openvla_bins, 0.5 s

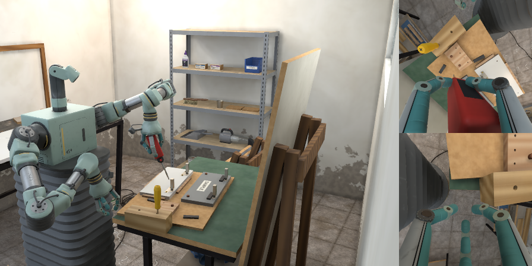R -383 324 1606, 27 86 43, 61 20 -77, 31, tips 0 -25 147, 19 11 147, -20 12 147. L -208 87 1657, 2 97 26, -89 -10 45, 30, tips 0 9 139, 15 -28 144, -28 2 144. Base. Camera 859, 1 -96 -29

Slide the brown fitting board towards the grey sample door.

134 136 157 115 127 137 19 128 135 128 122 125 128 134 125 128 128 128 129 128 128 128 26 128 128 128 128 128 128 128 128 128 128 128 128
